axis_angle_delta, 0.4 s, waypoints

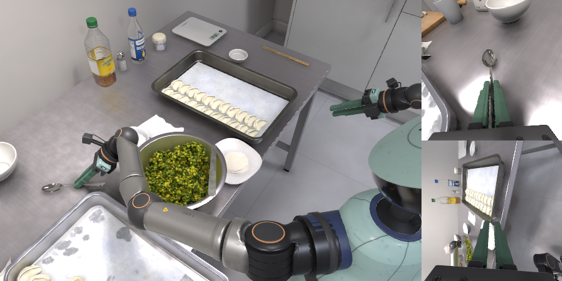R 486 -132 948, 51 60 -62, -40 -47 -79, 10. L 477 673 766, -11 74 -66, 98 -4 -20, 7. Camera -215 414 1687, 65 -15 -75, -19 -98 3

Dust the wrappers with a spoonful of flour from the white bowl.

right position: 0.0 0.0 0.0
left position: 0.5 -0.3 2.9; rotation: -0.55 -0.84 -0.01 3.8; gripper: 0.0
